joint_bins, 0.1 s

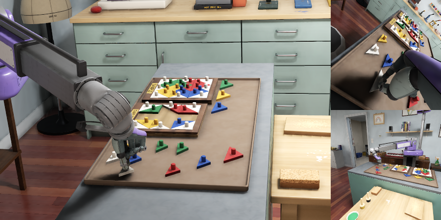R joints 53 84 278 28 -108 -128, 511 -491 36, 0 0 -100, 21 98 0, 0, tips 16 41 122, 15 64 122, 6 36 85, -8 30 75, -17 31 66. Torso joints 701. Base. Camera 631 -1771 688, -1 93 -37, 100 -2 -6

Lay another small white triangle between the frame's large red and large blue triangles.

128 131 124 130 129 134 0 128 128 128 128 128 128 128 128 127 128 128 128 128 128 127 128 128 128 128
